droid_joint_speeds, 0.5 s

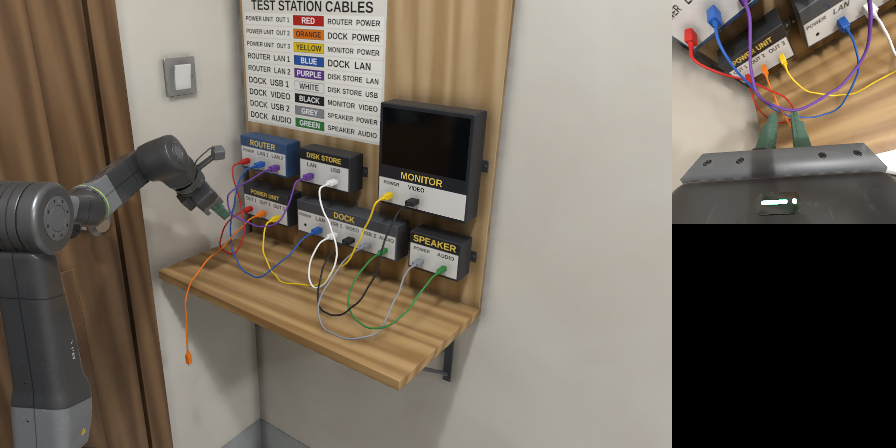R joints -33 15 73 -21 53 60, 599 206 962, 69 11 -72, -20 -92 -33, 19. Torso joints 125. Base. Camera -201 -777 1426, 72 58 -37, 63 -78 0

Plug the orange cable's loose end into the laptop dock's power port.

[0.02, -0.17, 0.12, 0.16, 0.12, 0.58, 0.77, 0.000, 0.000, 0.000, 0.000]
